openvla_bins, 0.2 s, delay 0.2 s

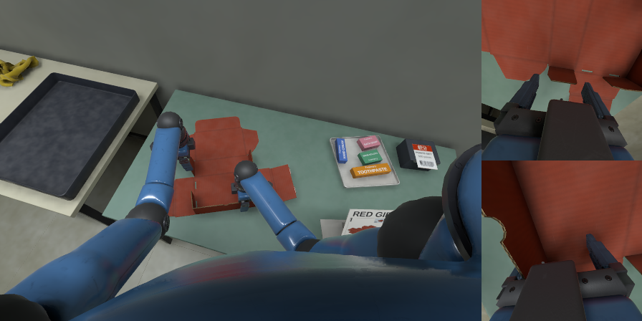R 6 149 934, -5 50 86, -12 -86 50, 93. L -208 -11 922, 7 47 88, 11 87 -48, 86. Base. Head -12 61. Camera 904, 0 -49 -87

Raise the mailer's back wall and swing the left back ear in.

128 128 128 128 128 128 255 128 141 150 128 127 128 233 128 128 128 128 128
